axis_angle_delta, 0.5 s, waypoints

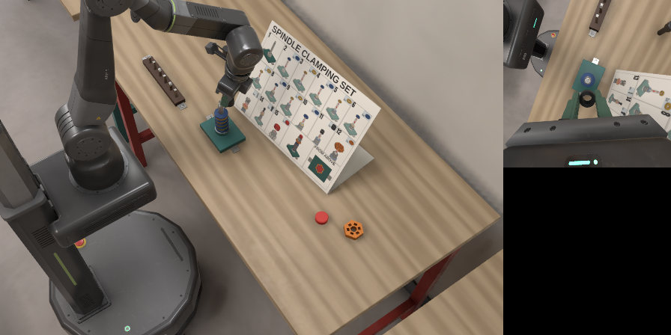R 443 -82 1033, -12 22 -97, 89 46 -1, 28. Base. Camera -72 -977 2249, 30 46 -83, 83 -55 0

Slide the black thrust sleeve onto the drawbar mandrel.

position: -1.1 3.1 -0.4; rotation: 0.82 -0.31 -0.48 0.6; gripper: 2.2
base: 0.0 0.0 0.0
